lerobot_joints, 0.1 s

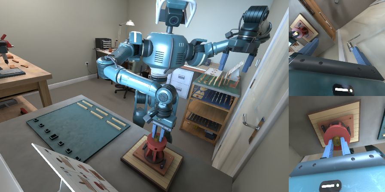R joints 78 25 -88 80 -100 86 94, 521 -112 158, 0 0 -100, -64 -77 0, 24. L joints 133 49 -106 105 -59 99 -125, 398 220 448, 0 0 -100, 0 100 0, 110. Torso joints 497. Base. Camera 943 -261 575, -88 15 -46, 11 99 10
{"right_j1.pos": 78.0, "right_j2.pos": 25.3, "right_j3.pos": -87.6, "right_j4.pos": 79.8, "right_j5.pos": -100.3, "right_j6.pos": 85.7, "right_j7.pos": 94.4, "right_grip.pos": 22, "left_j1.pos": 132.7, "left_j2.pos": 48.9, "left_j3.pos": -106.0, "left_j4.pos": 104.9, "left_j5.pos": -59.2, "left_j6.pos": 99.4, "left_j7.pos": -125.3, "left_grip.pos": 100, "t1.pos": 497.4, "forward.pos": 0.0, "left.pos": 0.0, "turn_left.pos": 0.0}

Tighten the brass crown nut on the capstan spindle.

{"right_j1.pos": 78.1, "right_j2.pos": 25.3, "right_j3.pos": -87.7, "right_j4.pos": 79.7, "right_j5.pos": -100.2, "right_j6.pos": 85.6, "right_j7.pos": 90.2, "right_grip.pos": 0, "left_j1.pos": 132.7, "left_j2.pos": 48.9, "left_j3.pos": -106.0, "left_j4.pos": 104.9, "left_j5.pos": -59.2, "left_j6.pos": 99.4, "left_j7.pos": -125.3, "left_grip.pos": 100, "t1.pos": 497.4, "forward.pos": 0.0, "left.pos": 0.0, "turn_left.pos": 0.0}
